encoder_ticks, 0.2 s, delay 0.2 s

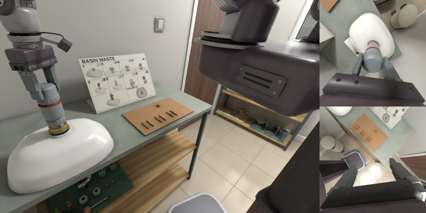R joints 8 -9 21 140 58 27 46, 318 -139 419, 26 35 -90, 94 -31 15, 94. L joints 58 44 27 70 1 39 2, 313 588 260, 1 0 -100, -88 48 -1, 55. Torso joints 914. Camera -181 443 458, 78 -37 -50, -39 -92 6
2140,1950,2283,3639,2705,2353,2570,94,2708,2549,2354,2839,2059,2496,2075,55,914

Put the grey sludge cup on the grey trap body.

2140,1950,2283,3639,2705,2353,2570,94,2705,2550,2353,2839,2043,2493,1526,46,914
